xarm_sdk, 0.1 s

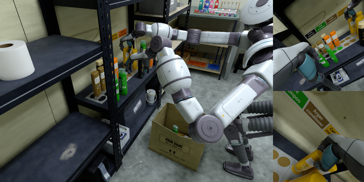R 1116 -65 783, 17 -21 -96, 98 -1 17, 34, tips 22 29 153, 30 84 155, 6 83 154. L 781 379 846, 15 0 -99, -99 1 -15, 60, tips 21 -17 153, 30 -98 154, 6 -98 154. Base. Camera 350 1212 1339, 38 -74 -55, -89 -46 0
right.set_servo_cartesian([1116.3, -64.9, 783.3, 169.8, 11.9, 87.4])
right.set_gripper_position(246)
right.move_thumb(21.8, 29.1, 153.2)
right.move_index(30.1, 84.5, 154.7)
right.move_middle(5.6, 83.4, 154.2)
left.set_servo_cartesian([781.3, 379.1, 845.5, -171.1, -0.1, -90.4])
left.set_gripper_position(431)
left.move_thumb(21.1, -17.5, 153.0)
left.move_index(29.7, -98.1, 154.5)
left.move_middle(5.9, -98.2, 154.2)
base.move(0.0, 0.0, 0.0)

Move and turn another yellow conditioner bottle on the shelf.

right.set_servo_cartesian([1116.6, -64.3, 782.2, 169.9, 11.9, 87.5])
right.set_gripper_position(265)
right.move_thumb(21.8, 27.6, 153.2)
right.move_index(30.1, 85.8, 154.7)
right.move_middle(5.6, 85.0, 154.3)
left.set_servo_cartesian([781.6, 379.2, 845.1, -171.2, -0.1, -90.4])
left.move_thumb(21.0, -17.4, 152.9)
left.move_middle(5.9, -98.2, 154.0)
